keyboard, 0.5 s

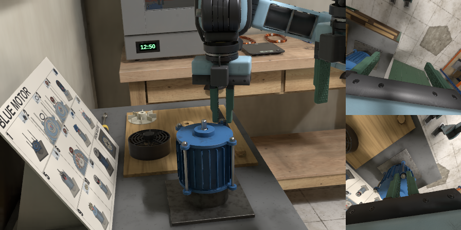R 83 312 778, 0 100 0, 97 0 -23, 16. L 248 228 578, 0 100 0, 29 0 -96, 110. Base. Camera 479, -2 36 93, 100 6 0

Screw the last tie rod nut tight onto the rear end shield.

R> q62
